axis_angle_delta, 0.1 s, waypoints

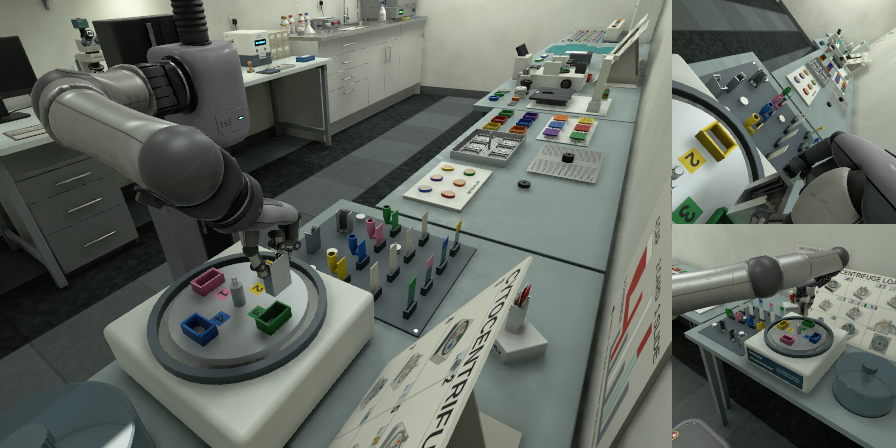R 540 -302 188, 0 1 -100, -2 100 1, 18, tips 13 18 104, 13 59 105, 5 38 53, -8 36 47. Base. Camera 854 -571 489, -52 67 -52, 81 59 -5

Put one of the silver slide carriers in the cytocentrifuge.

position: 0.6 -2.2 -0.6; rotation: -1.00 -0.07 -0.04 0.6; gripper: 0.2; thumb: 0.1 1.5 -0.4; index: 0.2 -1.6 -0.4; middle: 0.0 0.0 0.1; ring: 0.0 0.0 0.0
base: 0.0 0.0 0.0
